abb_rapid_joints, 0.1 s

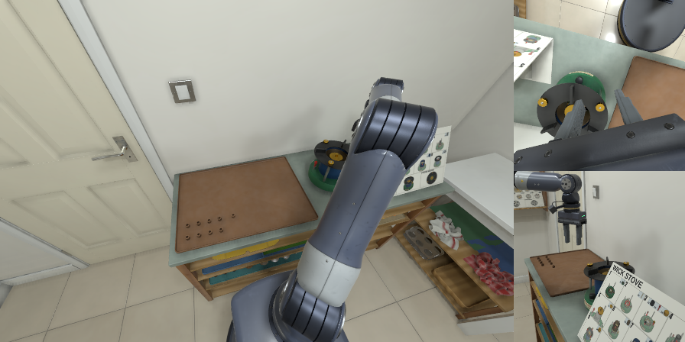R joints 45 39 55 0 87 105, 439 -381 304, -1 0 -100, -50 87 0, 50. Torso joints 519. Base. Head -16 45. Camera 19 130 747, 68 -19 -71, -27 -96 0
MoveAbsJ [45.0,38.7,54.6,-0.4,86.9,105.1], vmax, fine, tool0;
g_MoveTo 49.8;
Set_torso [519.4];
Set_base [0.0,0.0,0.0];
Set_head [-15.7,45.3];

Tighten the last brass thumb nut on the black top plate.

MoveAbsJ [49.1,34.9,56.5,0.0,89.2,96.5], vmax, fine, tool0;
